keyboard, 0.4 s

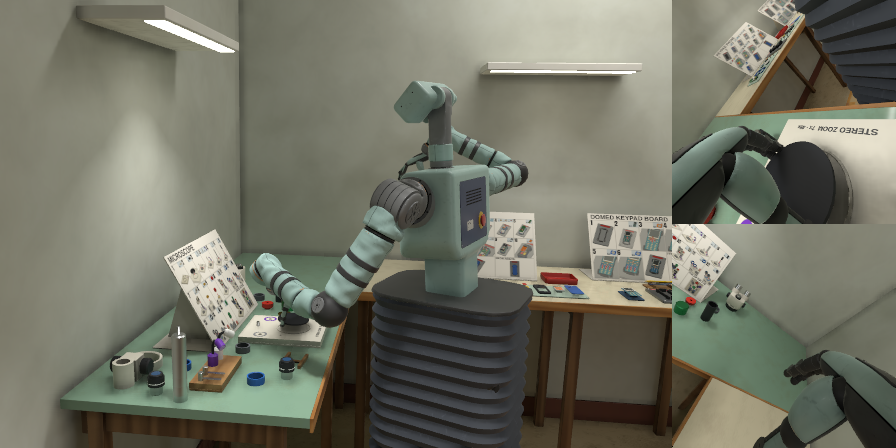R 288 207 2087, 0 100 0, -89 0 45, 81, tips 13 -10 103, 18 89 104, 3 90 105. L -115 579 1627, 4 100 4, -59 5 -81, 81, tips 13 12 102, 18 -90 104, 4 -90 105. Base. Camera 631, 0 17 98, 100 -2 0

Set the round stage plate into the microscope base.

L> f10 x6 thumb -2 1 0 index 0 1 0
